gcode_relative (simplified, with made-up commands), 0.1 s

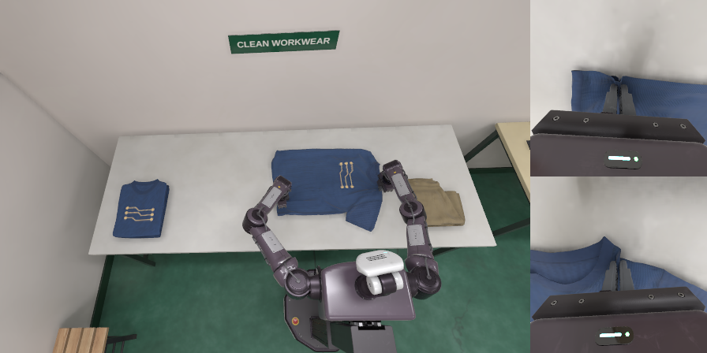R 637 -326 14, 0 0 -100, -99 -14 0, 4. L 554 269 15, 0 0 -100, 99 14 0, 5. Base. Camera -15 298 1554, 44 4 -90, -1 -100 -4

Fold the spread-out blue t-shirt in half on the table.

T1 G91 G1 X1.2 Y0.1 Z5.6 A0.3 B-0.6 C-0.3 S5.2
T2 G91 G1 X2.1 Y0.4 Z5.7 A0.0 B-0.6 C0.0 S5.8
